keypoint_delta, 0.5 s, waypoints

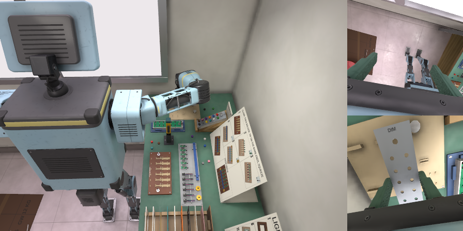R 58 1075 1006, 1 100 1, 3 1 -100, 55. L -694 671 970, 0 100 0, 100 0 3, 110. Base. Camera 1146, 0 77 64, 100 0 0

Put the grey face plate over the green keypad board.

R433504383498500489497499508 L500500500 B500500500
